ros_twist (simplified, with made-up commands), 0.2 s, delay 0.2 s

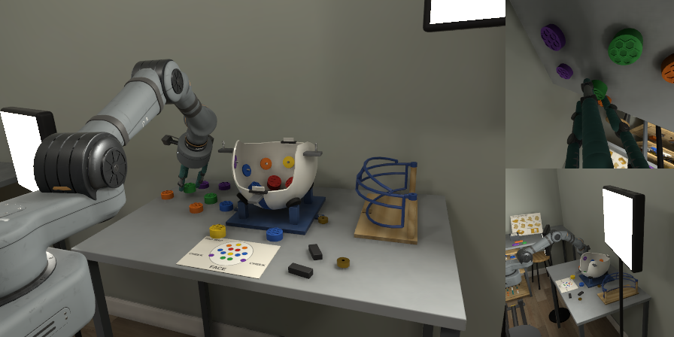R 807 184 51, 41 49 -77, -51 -58 -64, 47. Base. Camera -196 -488 437, 88 38 -29, 38 -92 -7

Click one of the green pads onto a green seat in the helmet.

twist: {linear: {x: -0.044, y: -0.135, z: 0.179}, angular: {x: 0.04, y: 0.31, z: -0.37}}
gripper: {position: 0.043}
cmd_vel: {linear: {x: 0.000, y: 0.000}, angular: {z: 0.00}}
